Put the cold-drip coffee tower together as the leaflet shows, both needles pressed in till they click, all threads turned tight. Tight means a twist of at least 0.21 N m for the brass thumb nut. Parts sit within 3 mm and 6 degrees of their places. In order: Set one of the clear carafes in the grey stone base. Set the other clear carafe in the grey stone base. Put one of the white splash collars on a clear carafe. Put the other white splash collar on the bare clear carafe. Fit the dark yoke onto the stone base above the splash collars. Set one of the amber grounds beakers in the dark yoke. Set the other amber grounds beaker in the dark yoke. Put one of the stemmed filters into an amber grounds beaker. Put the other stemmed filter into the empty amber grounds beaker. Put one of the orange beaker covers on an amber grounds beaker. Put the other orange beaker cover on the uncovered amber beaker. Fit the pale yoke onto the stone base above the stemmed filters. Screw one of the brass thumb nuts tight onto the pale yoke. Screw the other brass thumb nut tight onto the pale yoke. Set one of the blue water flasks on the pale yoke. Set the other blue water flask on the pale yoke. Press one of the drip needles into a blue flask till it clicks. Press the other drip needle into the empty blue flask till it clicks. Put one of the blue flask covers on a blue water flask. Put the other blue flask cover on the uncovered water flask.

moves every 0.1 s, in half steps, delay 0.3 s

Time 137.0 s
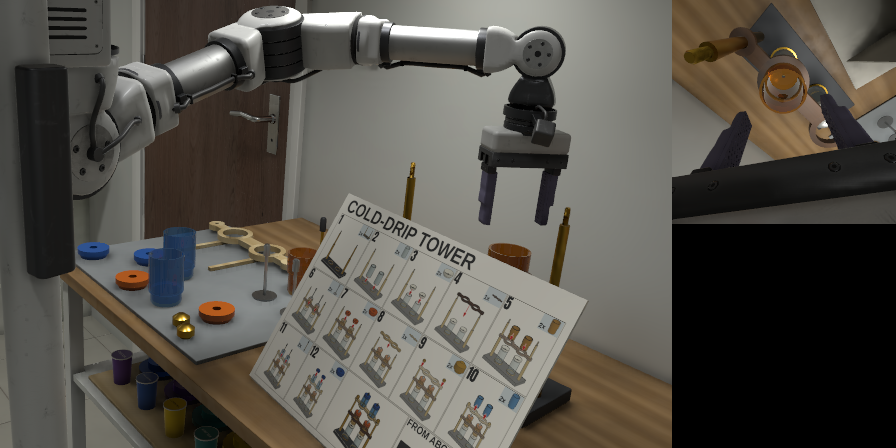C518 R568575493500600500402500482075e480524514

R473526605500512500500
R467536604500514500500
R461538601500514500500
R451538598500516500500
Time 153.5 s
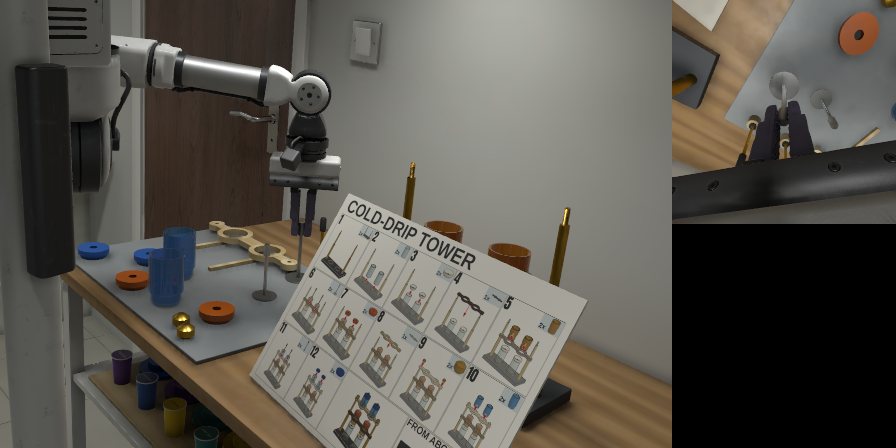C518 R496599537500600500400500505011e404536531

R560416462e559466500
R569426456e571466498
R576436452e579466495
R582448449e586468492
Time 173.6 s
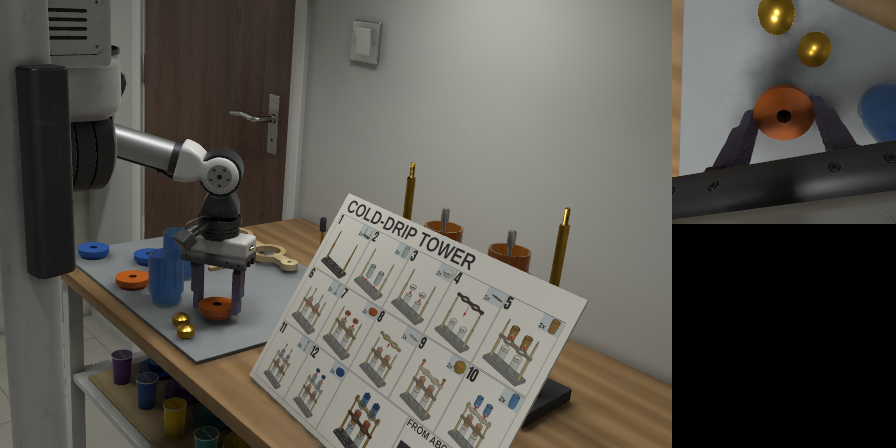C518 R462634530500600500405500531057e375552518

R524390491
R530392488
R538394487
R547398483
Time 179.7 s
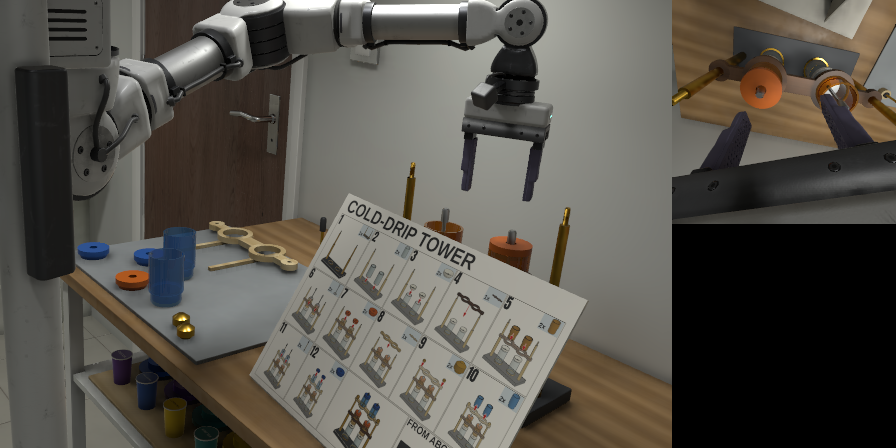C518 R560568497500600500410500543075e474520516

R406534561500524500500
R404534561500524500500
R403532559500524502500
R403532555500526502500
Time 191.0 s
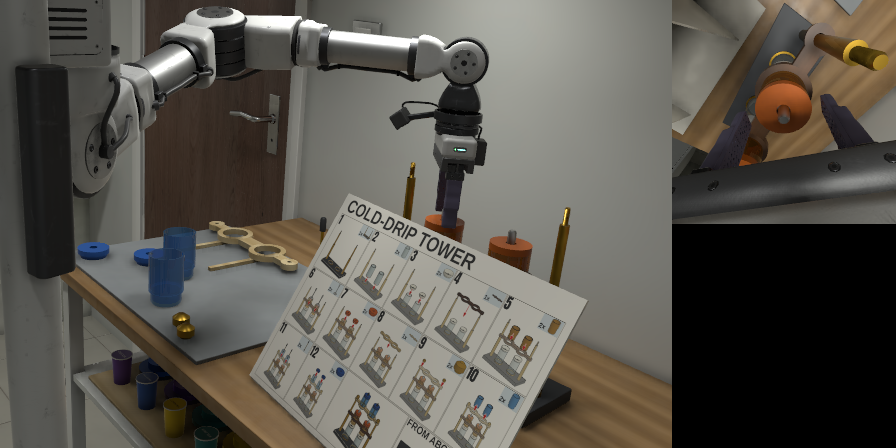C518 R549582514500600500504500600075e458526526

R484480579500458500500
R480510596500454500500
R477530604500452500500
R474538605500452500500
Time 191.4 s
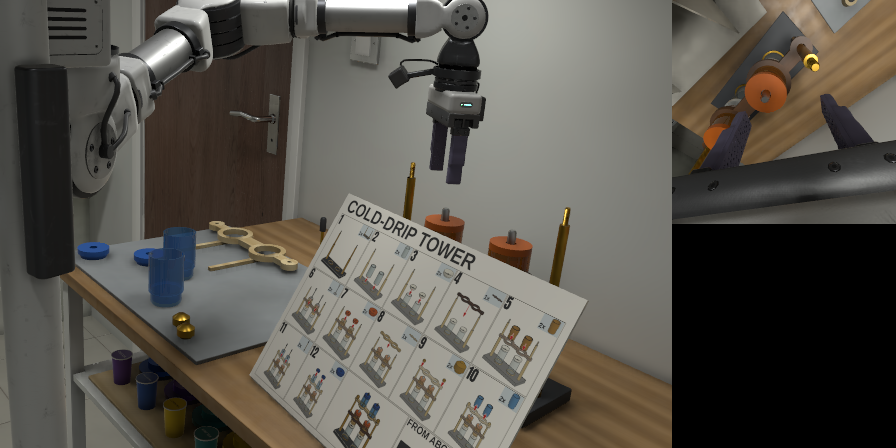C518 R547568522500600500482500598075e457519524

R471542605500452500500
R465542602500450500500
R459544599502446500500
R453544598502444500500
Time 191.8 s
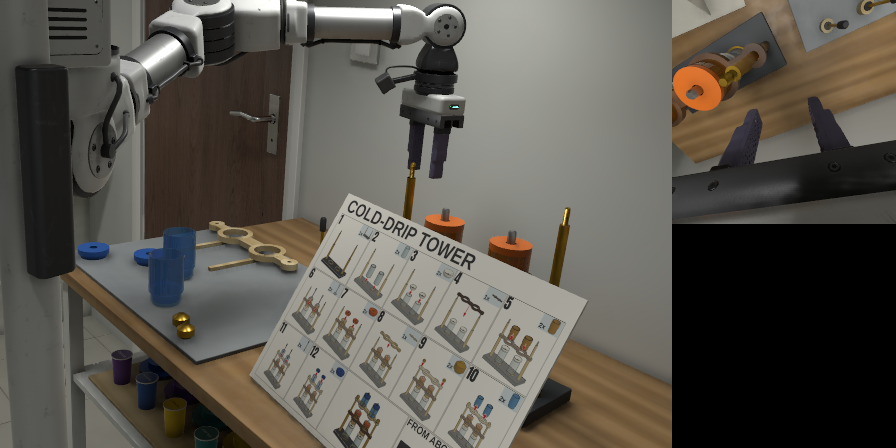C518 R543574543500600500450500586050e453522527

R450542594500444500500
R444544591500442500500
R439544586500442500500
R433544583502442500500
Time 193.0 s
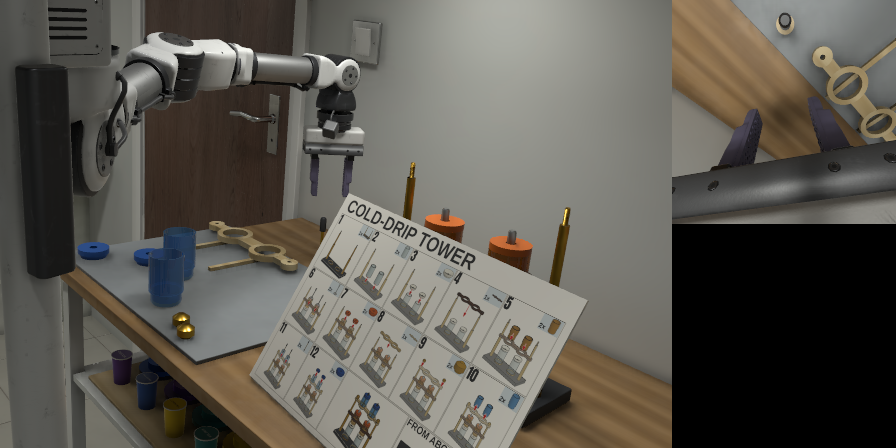C518 R505602597500600500401500484050e440537533

R403542544500466500500
R405544541500470500500
R416548534500472500500
R435552527500476500500
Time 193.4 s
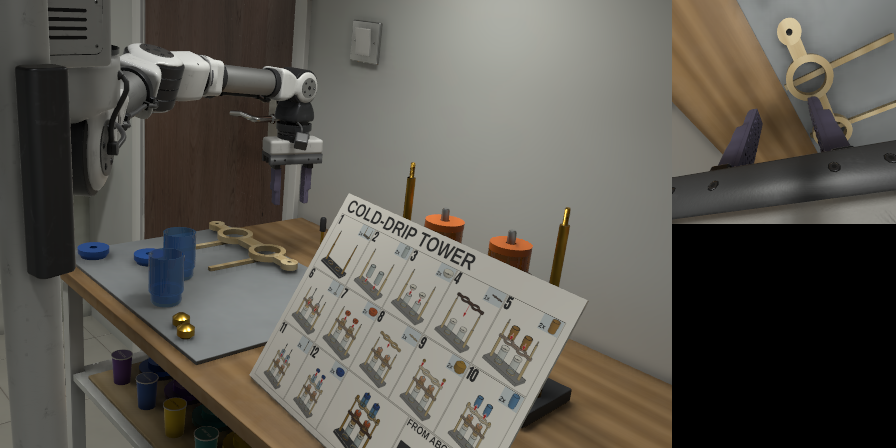C518 R485610607500600500411500455050e432542535

R461546517502482500500
R485536506502490500500
R498520502
hold
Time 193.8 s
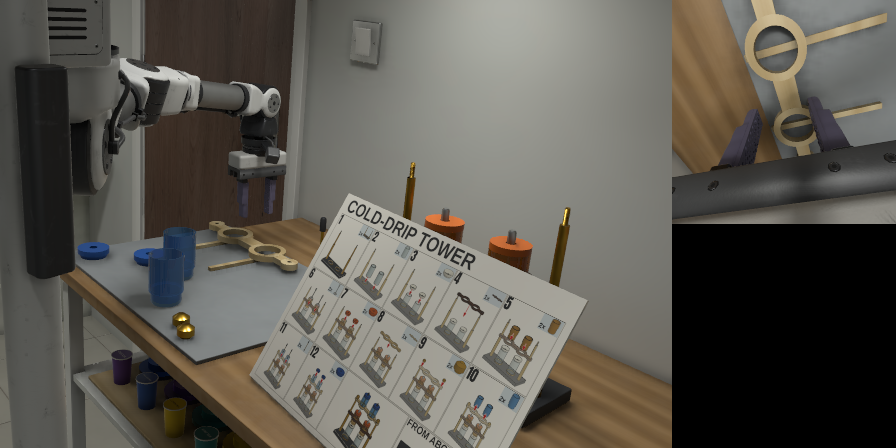C518 R469620614500600500421500439050e426548535

hold
hold
R500510500500500502500
R500524500
R502540498498502502500
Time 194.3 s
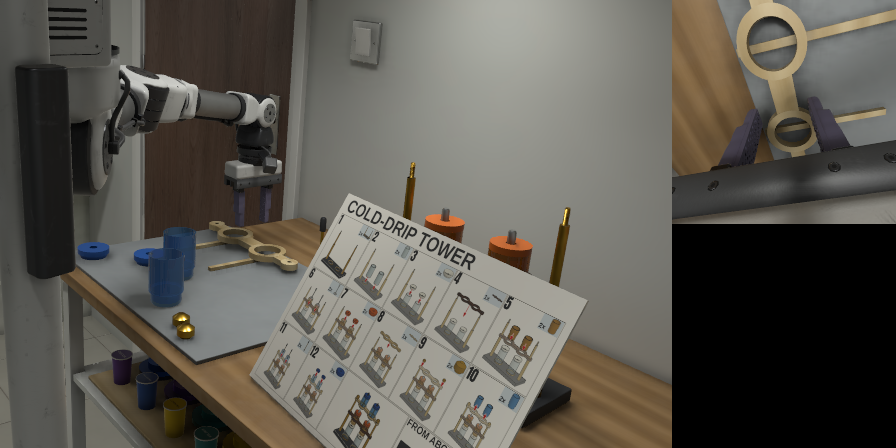C518 R469624615500600501422501437050e426551535

R500546500
R500546500
R500538500
R500528500
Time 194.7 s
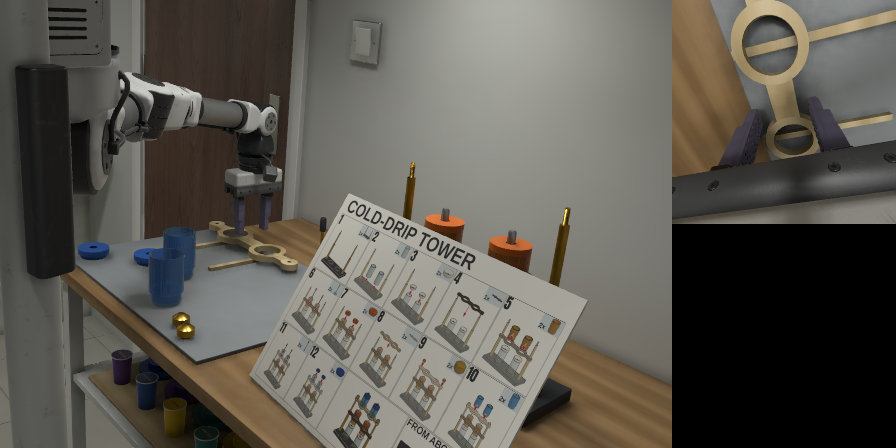C518 R469630614499600500422499437050e428553535

R500520500
R500512500
hold
hold
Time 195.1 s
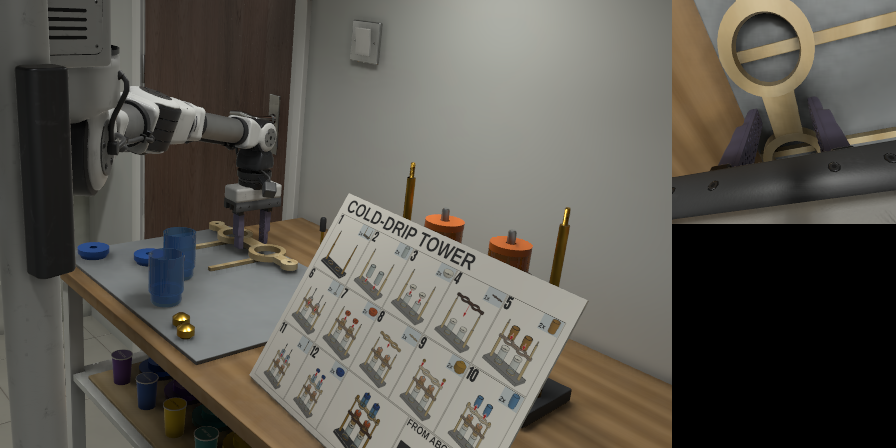C518 R469637615499600500422499438050e431558535

R500500500500500502471
hold
R500500500500500500500
hold
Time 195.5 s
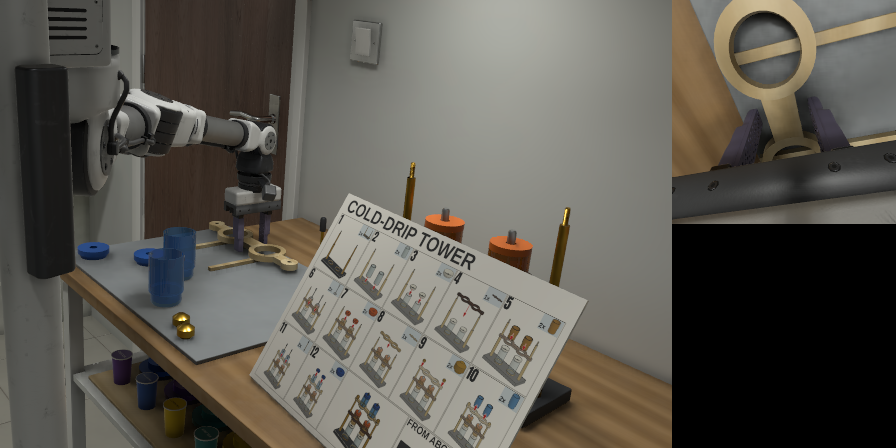C518 R469638614499600500422499438050e431559534

hold
hold
hold
hold
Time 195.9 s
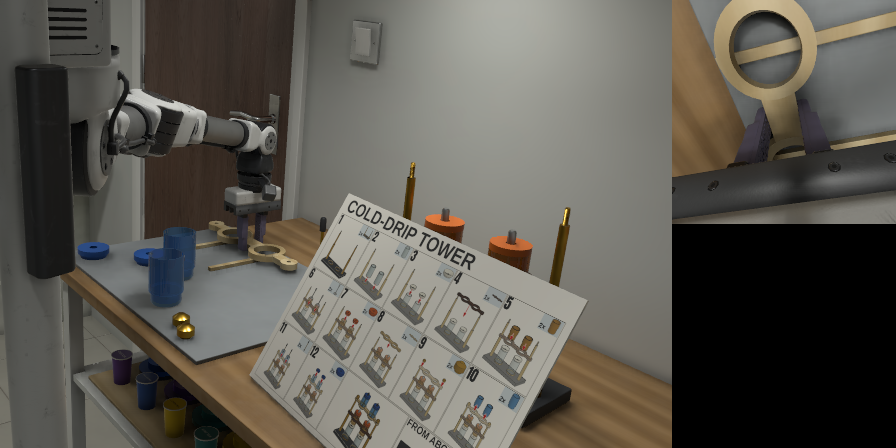C518 R468638615499600500422499437029e432559534

R500482500500500500490
R500460500
R502430498
R503408494
R507392491
R510386485
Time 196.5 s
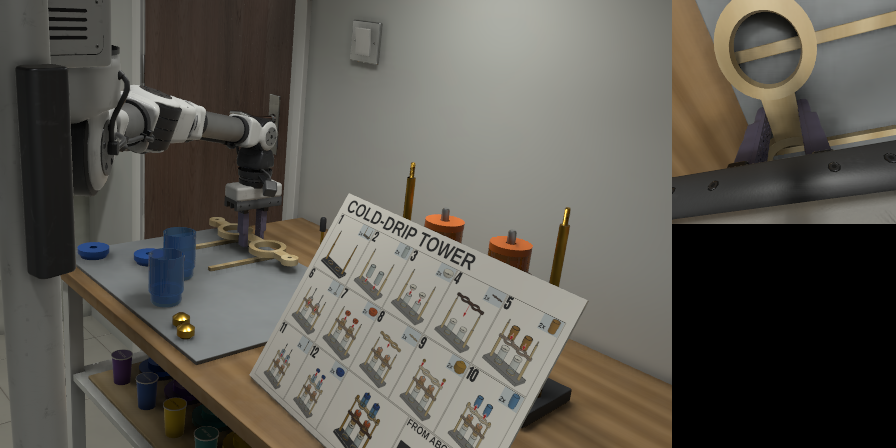C518 R469634615499600500422499438029e430557535

R515384478
R520386473500498500500
R527390466
R532394458498498500500
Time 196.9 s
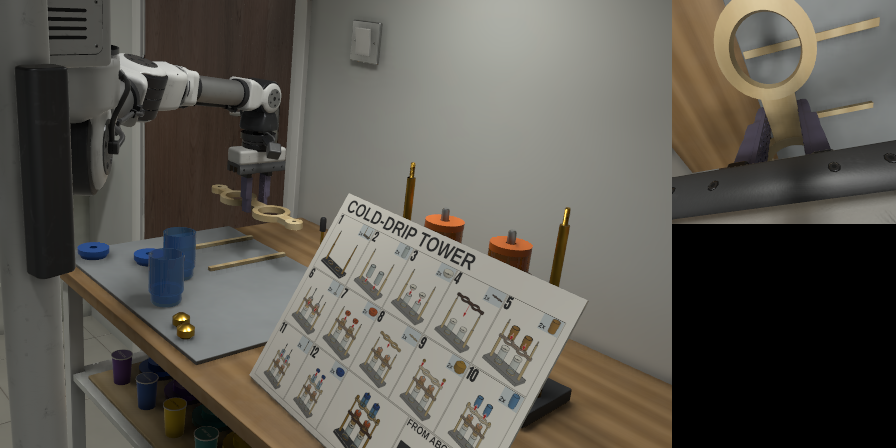C518 R470614613499600500422499437029e425545535

R540400449
R547408442
R554418433500498500500
R557428427
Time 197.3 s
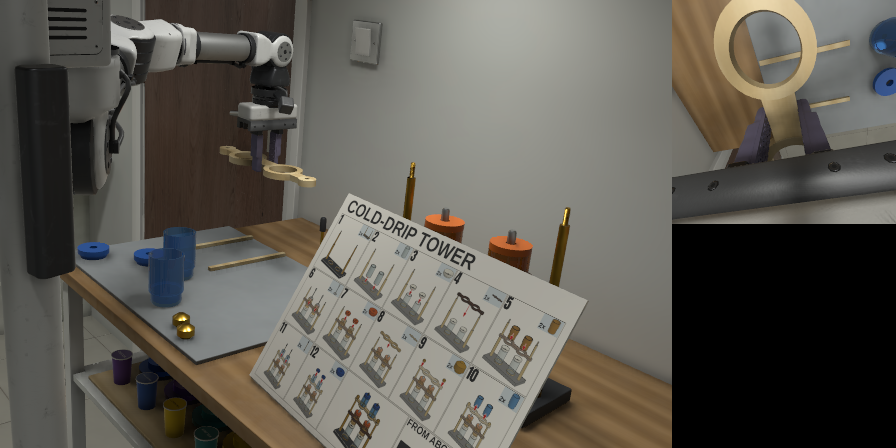C518 R475591606499600500423499436029e421531533

R562438422
R566446419498498500500
R571456415e513482494
R572464411e514496498
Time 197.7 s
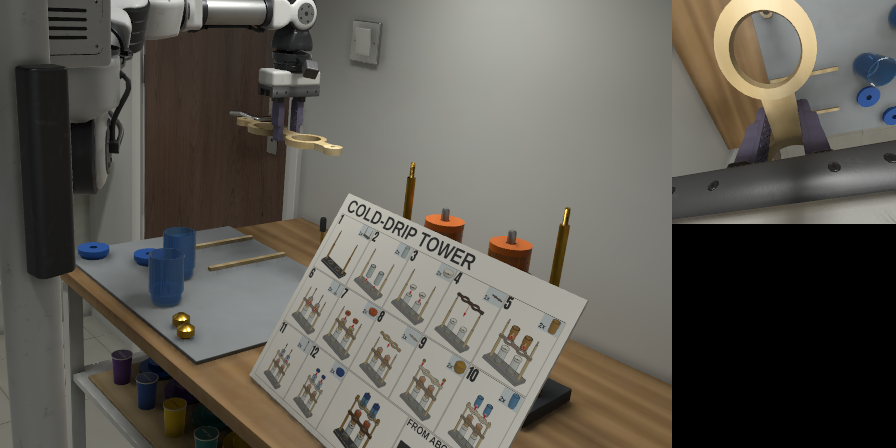C518 R486573593499600501424500435029e420519530

R572474409
R572480409
R574484410500498500500e532504503
R574488408e538510505
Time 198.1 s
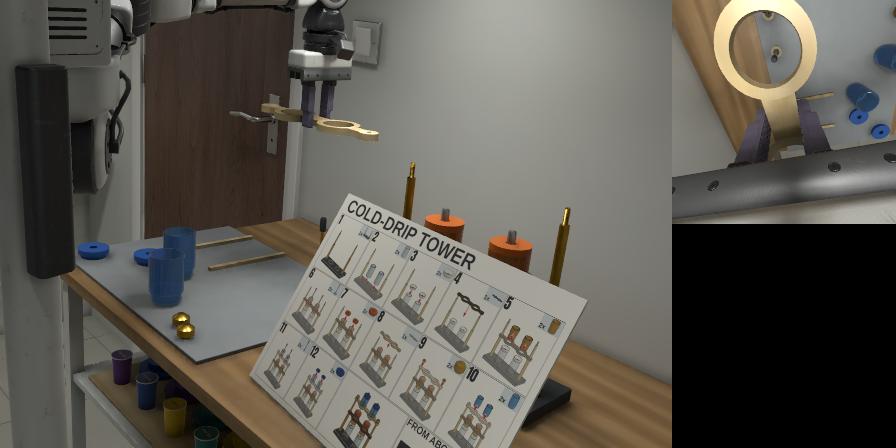C518 R500563575499600500424500435029e423515528

R574492408
R574492408
R574492408
R574494408498498498500
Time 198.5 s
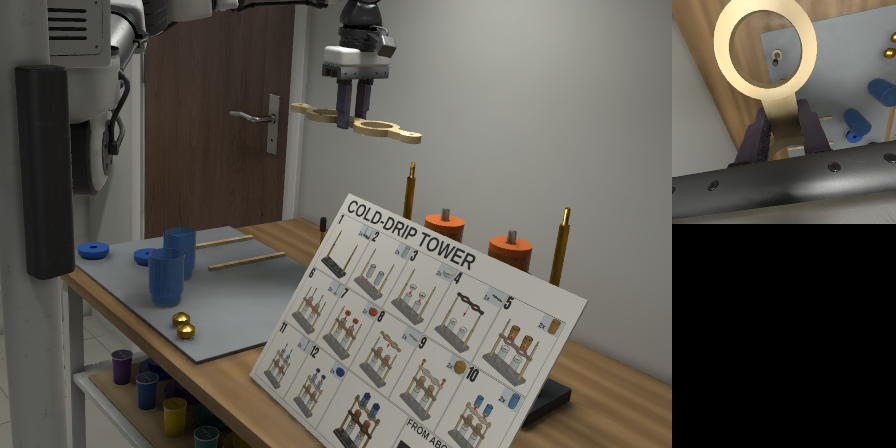C518 R515560556499600501425500434029e429514528

R574496408e564508493
R574500410e569522496
R566508421500500500500e564520493
R554514435
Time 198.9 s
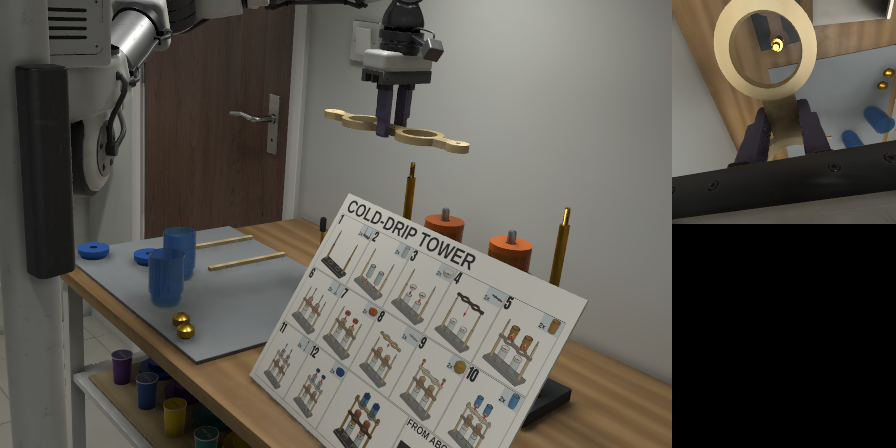C518 R530558537500600500425500434029e440511526

R532520458
R515522480
R505516495
hold
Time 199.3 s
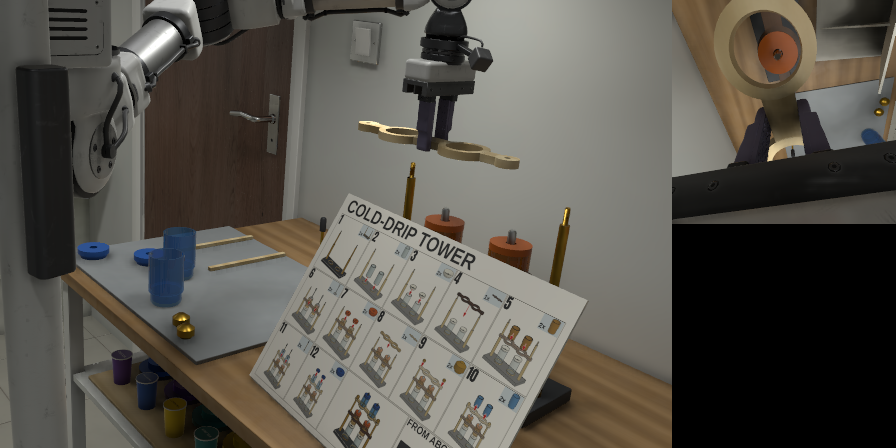C518 R543560520500600500426500433029e453515524

hold
hold
R510500489
R524502475
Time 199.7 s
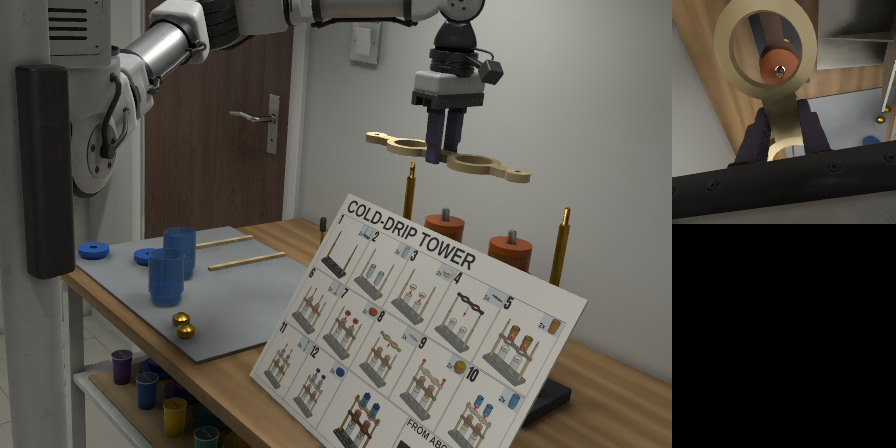C518 R545563517500600500426500433029e455516524

R538504459
R545504452
R548504448
R545506452
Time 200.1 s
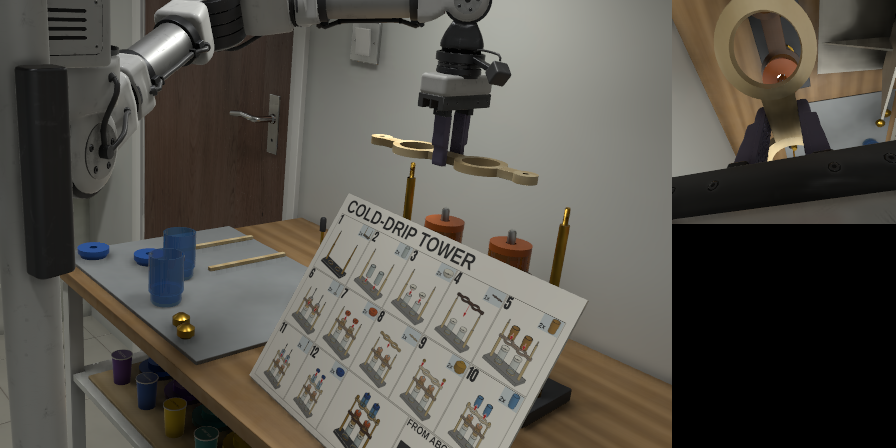C518 R548563514500600500426500433029e457516523

R532512464500500500500
R517518480
R507518493
R502514498
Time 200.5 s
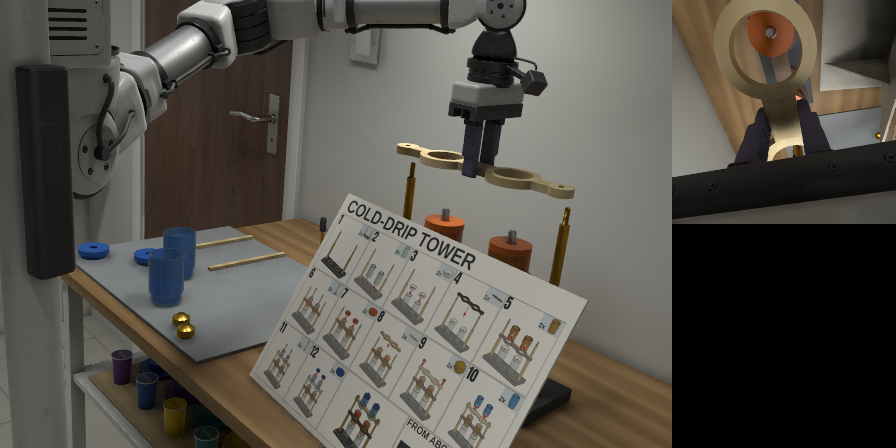C518 R558564504500600500426500433029e467516519

R500510500
R500508500
hold
hold
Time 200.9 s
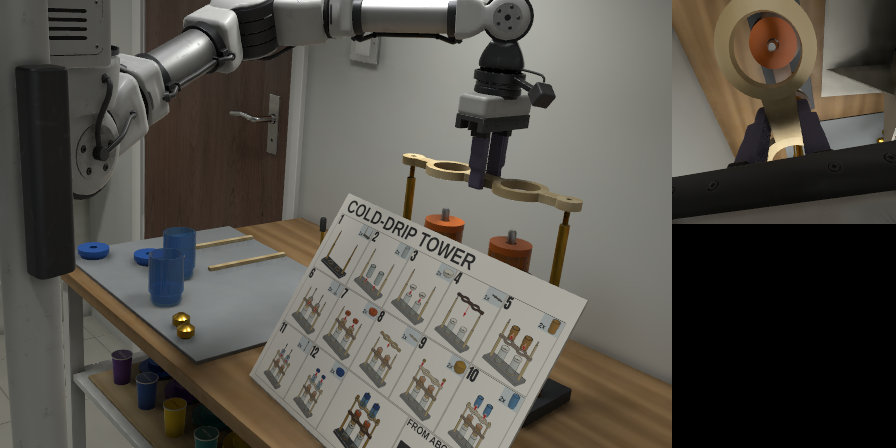C518 R559568502500600500426500433029e470517518

hold
R500508500
R500516500
R500520502
R500516502
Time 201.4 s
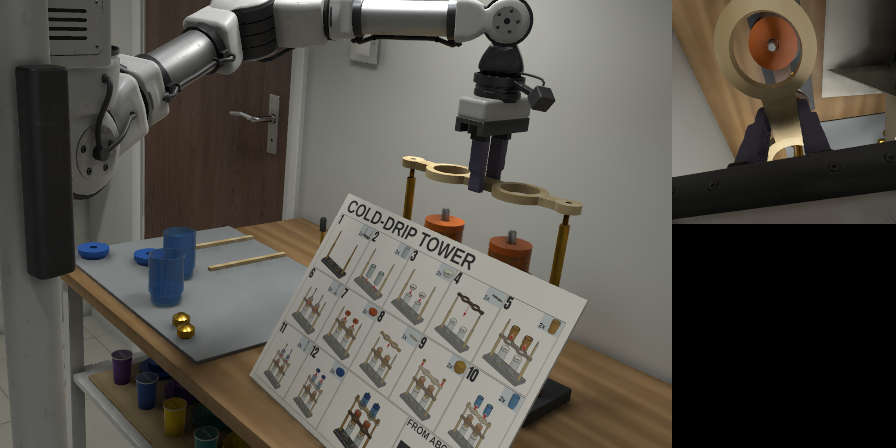C518 R559569502500600500426500433029e470518518

R500514500
R500512500
R500508500
hold
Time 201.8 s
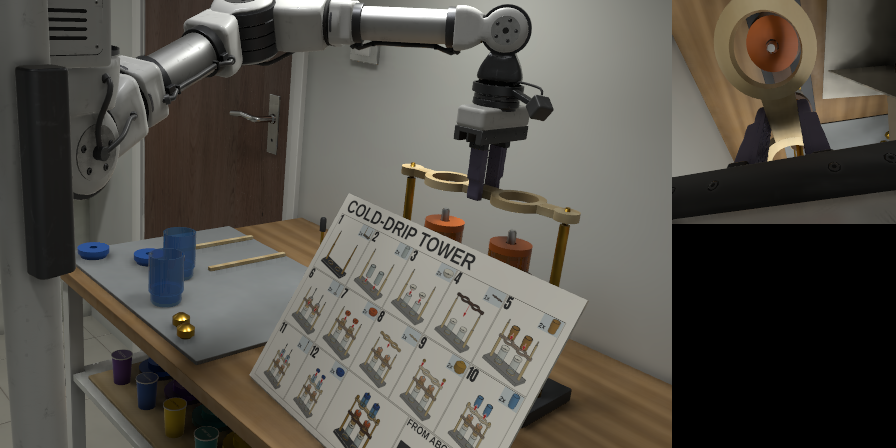C518 R559572502500600500426500433029e469519519

hold
R500504500500500502521
hold
hold
R500502500
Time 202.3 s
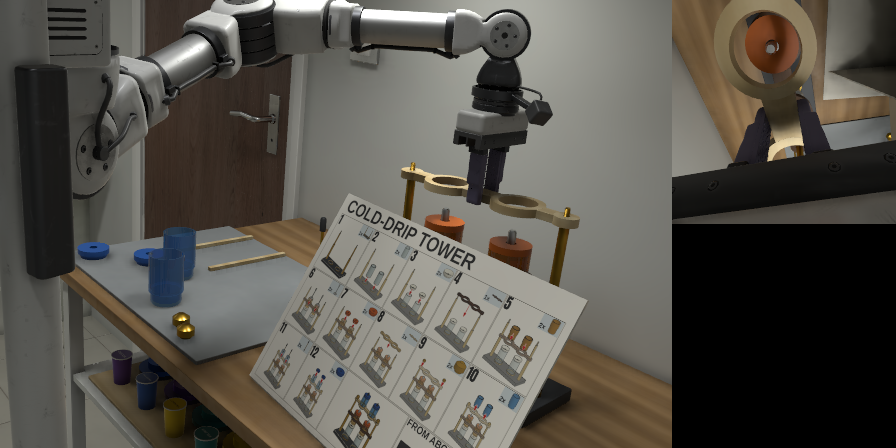C518 R559573502500600500426500433029e470520519

hold
hold
R500490500
R500474500
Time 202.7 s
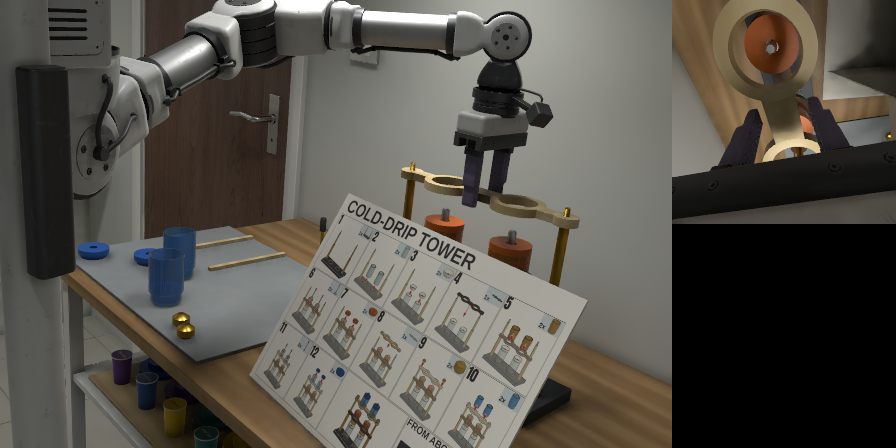C518 R559574502499600500426499433050e470520519

R498448500
R494420501
R485412506500502500500
R470424512500504500500
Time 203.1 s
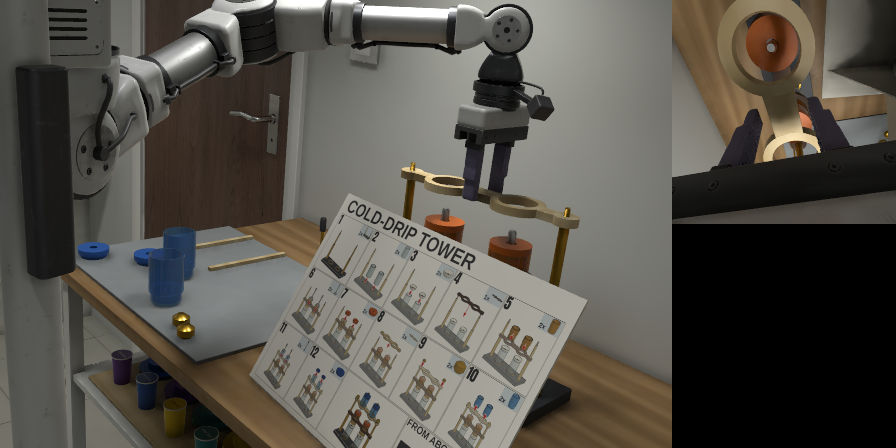C518 R559570502499600500426499433050e470519518

R448456521500506500500
R429492528500506500500e431498532
R412524534500506500497
R404544534500506500497
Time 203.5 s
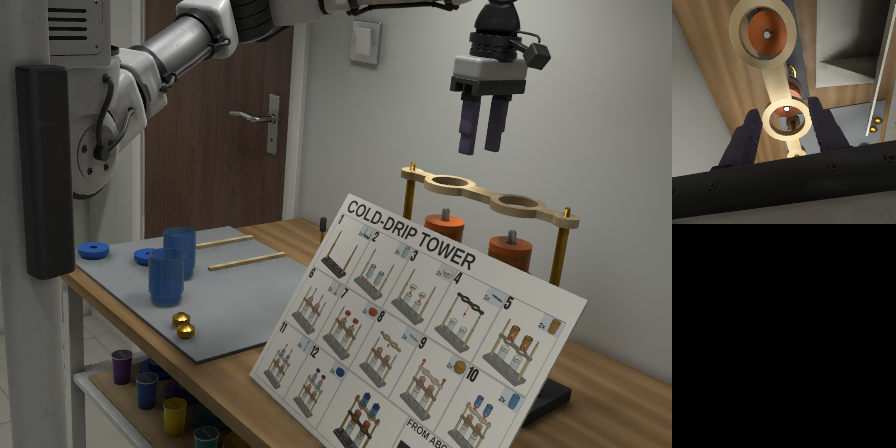C518 R555554504499600500425500434050e467512516

R400550532500506500500
R399552528500506502500
R400552524500506502500
R398552519500506502500
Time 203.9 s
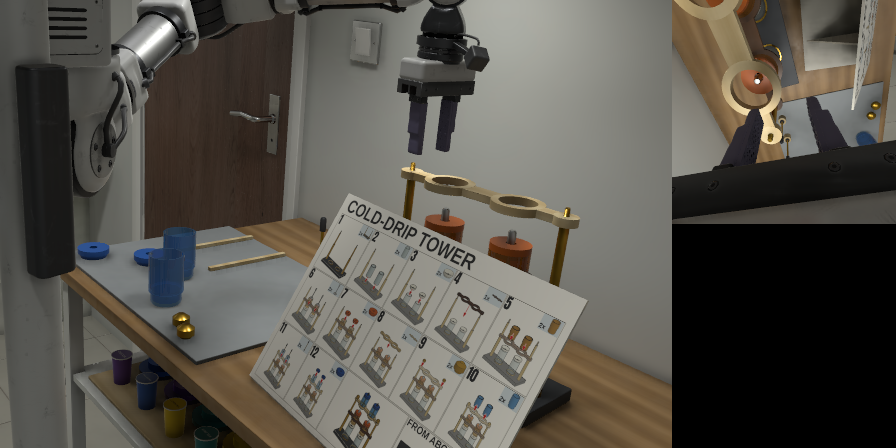C518 R537559511500600501422500438047e450512524

R397552515498508500500
R395552511498508500500e394536505
R396552507500506502500e395538499
R397552501500506502500
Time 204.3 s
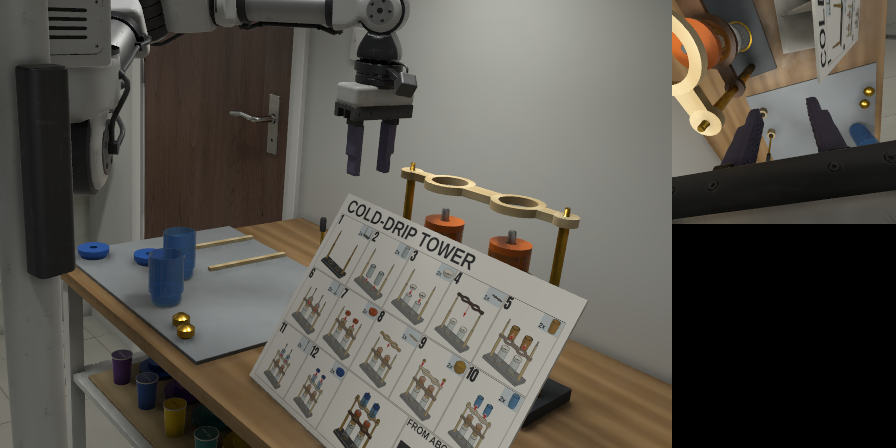C518 R516570516500600501419500441047e428517529

R395552497500506502500
R396552493500506500500
R396552491500506500500
R397552485500506502500
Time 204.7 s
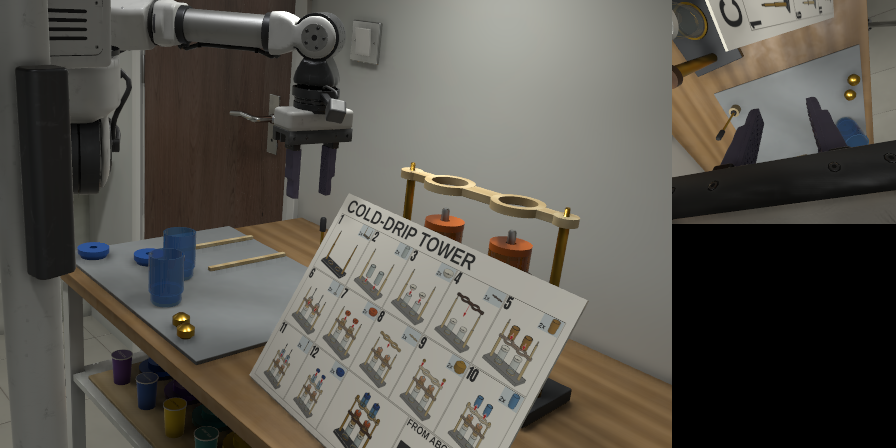C518 R494581517500600500416500446047e406524529

R398554481500506502500
R400556477500506502500
R410566479498506500500
R426582481500506500500
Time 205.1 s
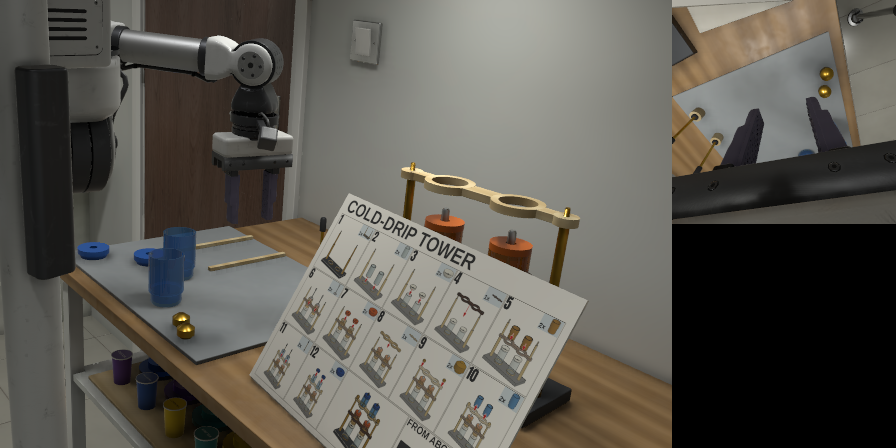C518 R473592515500600501414500449047e384530522

R449594487500504500500e455556465
R471598492500504502500
R486586498
R494562499
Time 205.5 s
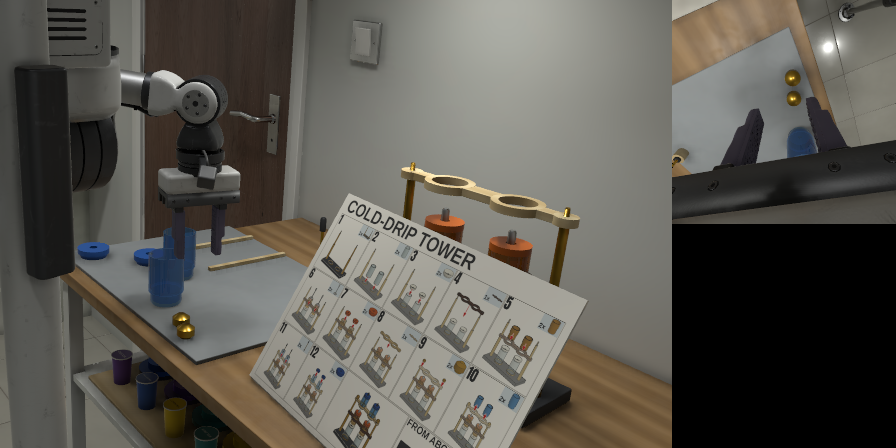C518 R455607511500600500412500453047e366538510

R498534500
R500514500
hold
hold
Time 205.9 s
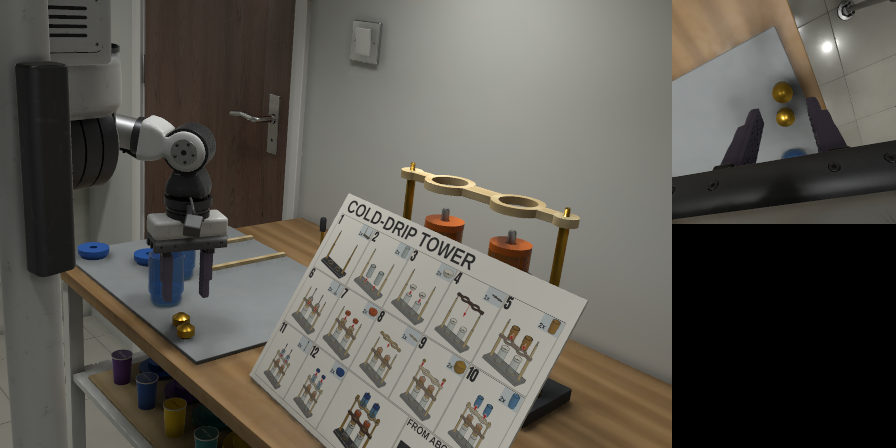C518 R452623510499600500411499454047e363548508

hold
R500512500500500498500
R502526500
R502542502
R502548502
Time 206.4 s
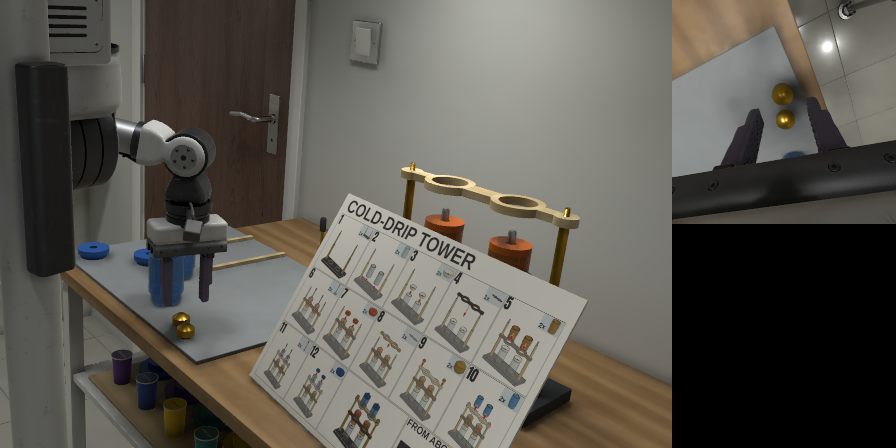C518 R453624510500600500411500454047e363549508

R502546502
R500538500
R500530500
R500522500
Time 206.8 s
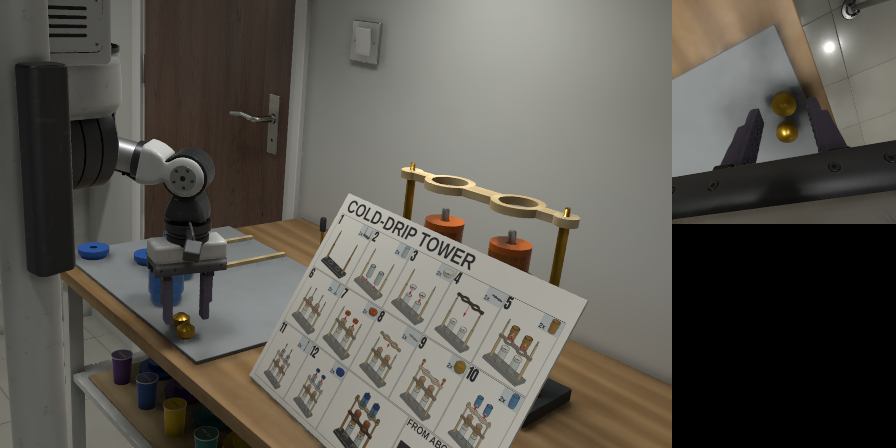C518 R453632511500600500411500455047e364553509

R500512500
hold
hold
R500500500500500500472
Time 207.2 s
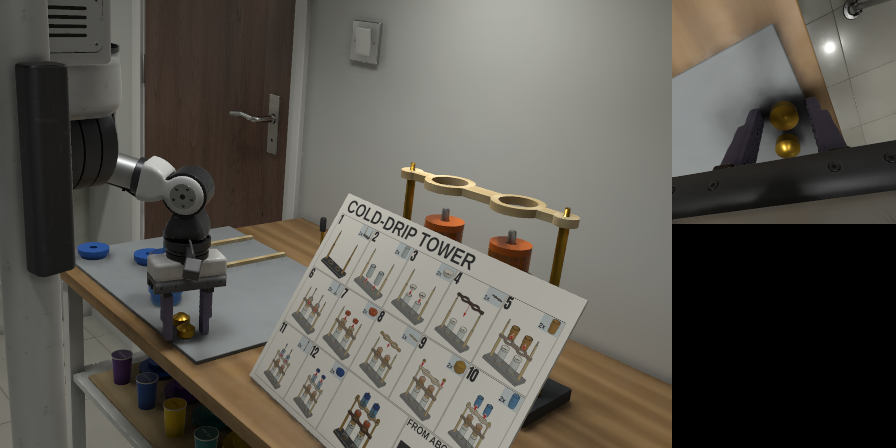C518 R453638511500600500411500455047e364557509

hold
hold
hold
hold
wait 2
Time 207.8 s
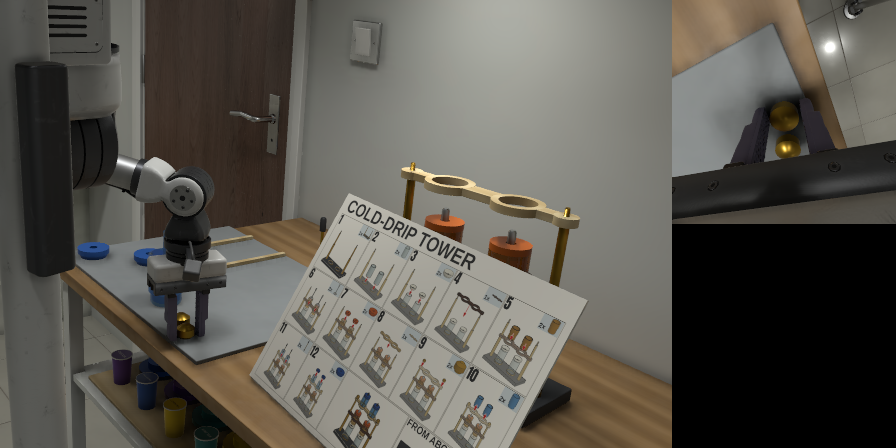C518 R453638511500600500411500455028e364557509

hold
R500482500
R500462500
R500434500
R502412500
R506394501e498448498
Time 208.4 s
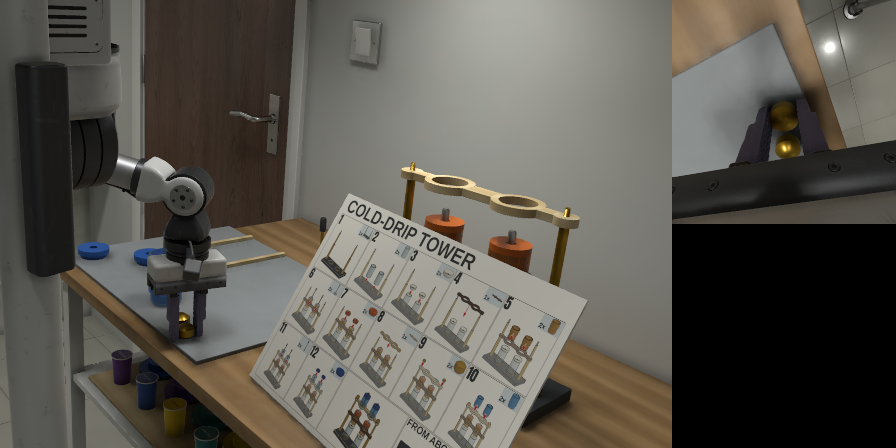C518 R453637511500600500411500455027e364556509

R512388502500498500500e504448501
R518386503500496500500e511446506
R524386503
R533386507498496500500
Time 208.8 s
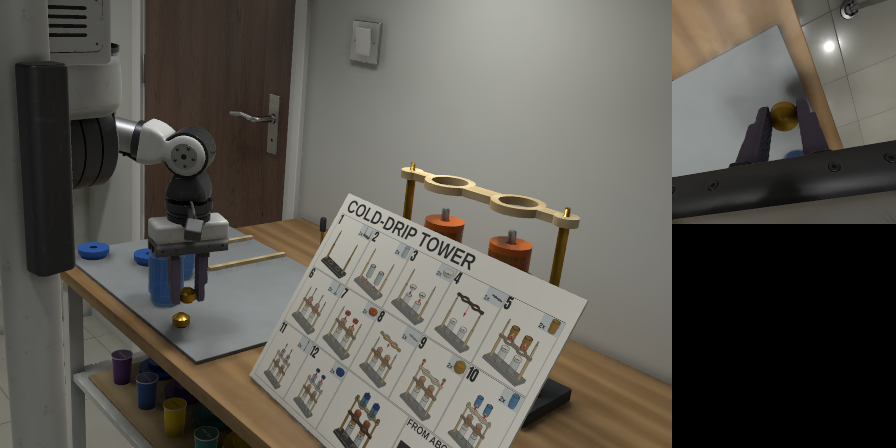C518 R453620511500600500411501454027e363547508

R543392508498496500500
R559400513498494500500
R574412517500494500500
R590430519500494500500
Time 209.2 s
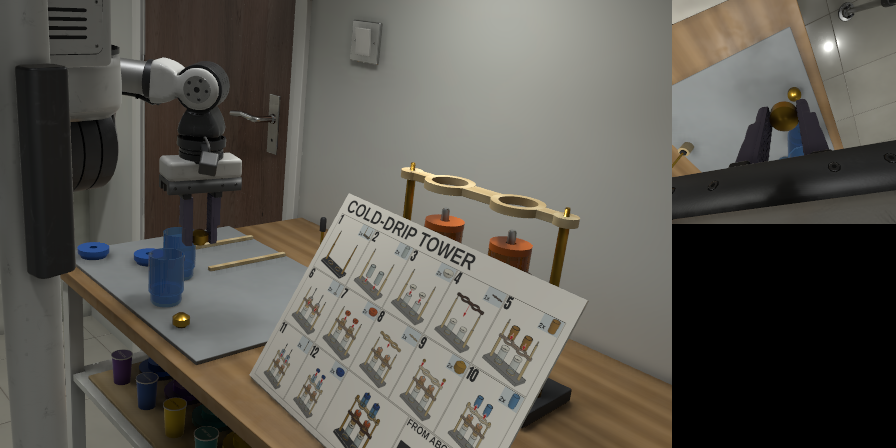C518 R458597512501600501412501452027e367535510

R602448521500494500500e604464550
R610464520500494500500
R613472518500494500500
R613474513500494498500
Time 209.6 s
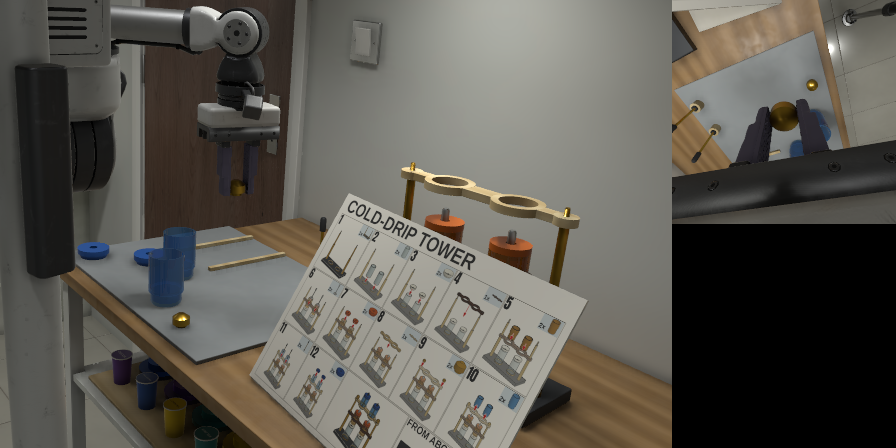C518 R472578515500600500414500448027e381524518

R615476505500494498500
R616476495502494498500
R615476488502494500500e616486509
R614474480500494498500
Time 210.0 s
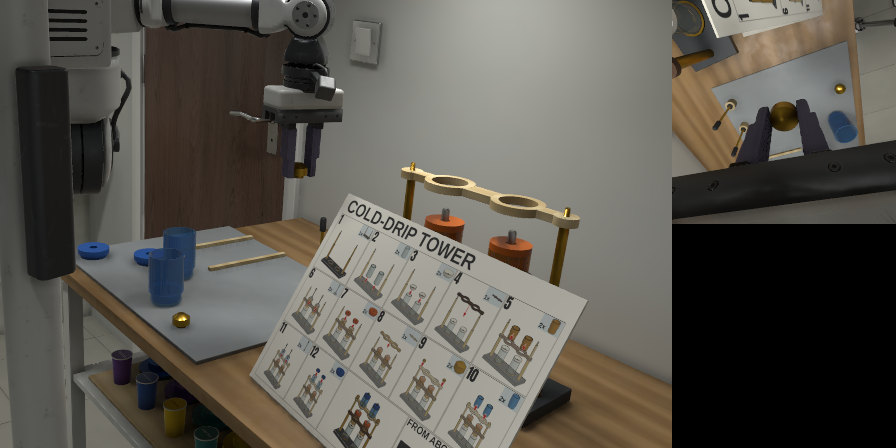C518 R495572518500600499417499445027e405518526

R611476474500494498500
R610476468
R607476461500496500500
R606476455500494500500
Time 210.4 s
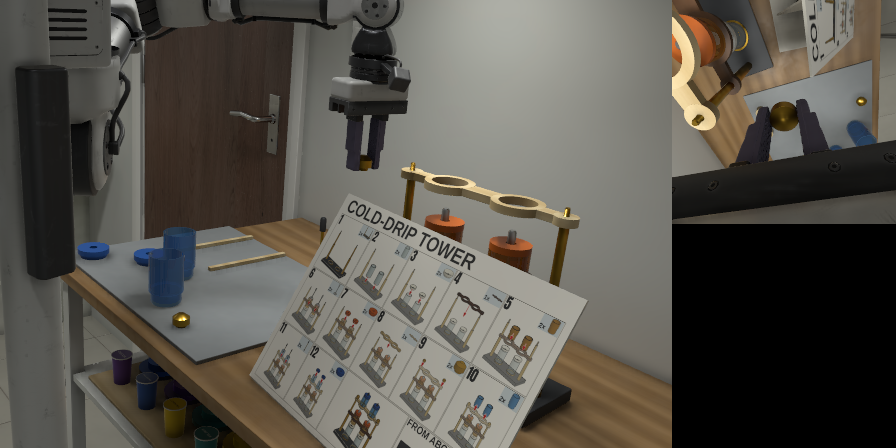C518 R519567515499600500419499441027e429514528

R603476448
R599476442502496498500
R598476440500496498500
R594476435500496498500
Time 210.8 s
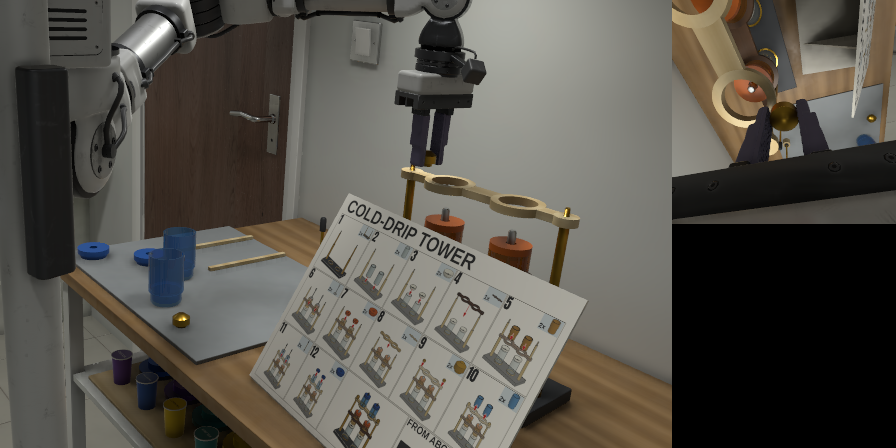C518 R541562507499600499421499438027e452512523

R591478432500496498500
R589480428500496498500
R585484428
R572496436500498500500
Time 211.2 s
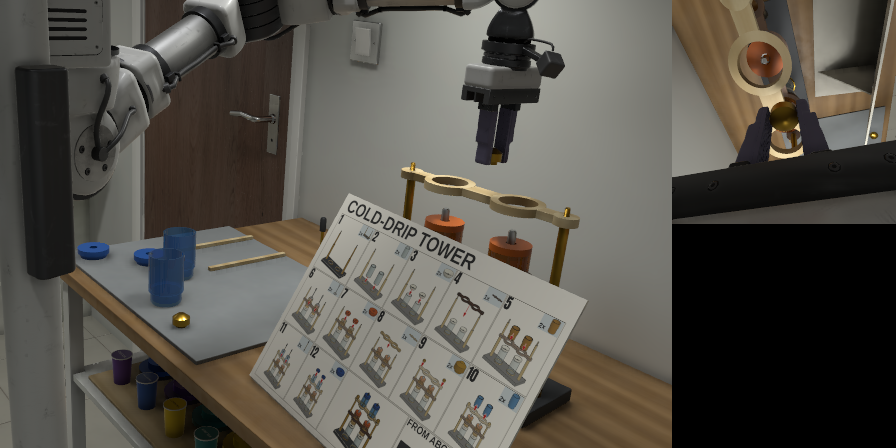C518 R561557494499600500423499436027e473511512

R556510450502498500500
R539526467
R525534479500498498500
R514538490
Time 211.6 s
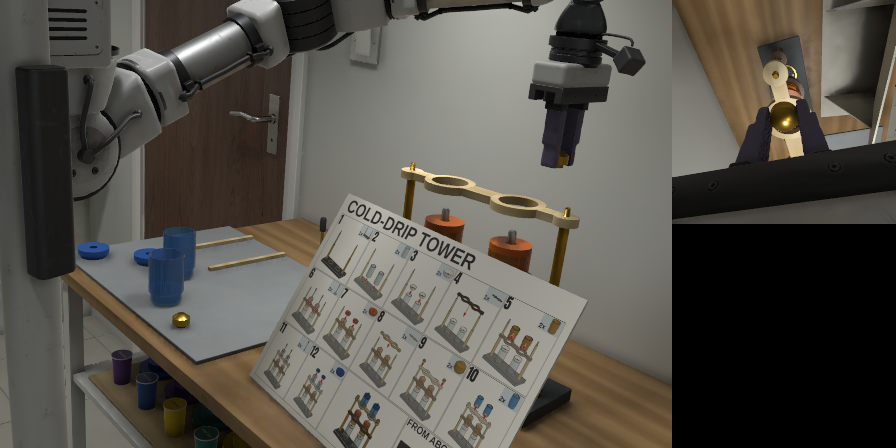C518 R578554479499600500424499435027e491512497

R505536495
R502524498
R500508500500498500500
hold
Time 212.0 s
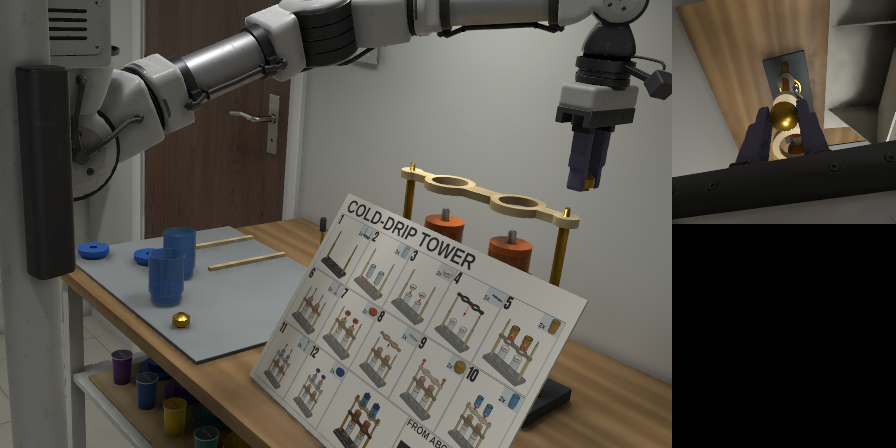C518 R584560474500600500425500434027e496516492

hold
R493502509
R486506514
R486508516
